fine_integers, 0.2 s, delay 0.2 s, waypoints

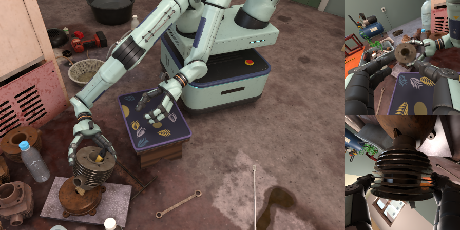R 487 -749 187, 97 0 -23, -12 86 -49, 144, tips 0 -84 177, 15 81 178, -15 83 178. L 433 -517 334, 31 -87 -38, -94 -24 -24, 59, tips 0 42 176, 15 -40 178, -15 -40 178. Camera 1142 -688 1090, -64 26 -73, 33 94 4
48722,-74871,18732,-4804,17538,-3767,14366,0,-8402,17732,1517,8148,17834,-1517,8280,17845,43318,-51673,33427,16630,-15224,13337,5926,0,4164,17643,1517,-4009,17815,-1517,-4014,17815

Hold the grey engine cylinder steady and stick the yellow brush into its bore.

50215,-77611,19533,-3712,18357,-2294,12876,0,-4724,18212,1517,5120,18247,-1517,5059,18345,43271,-51701,33526,16622,-15222,13345,5984,0,4184,17648,1517,-4029,17818,-1517,-4028,17819
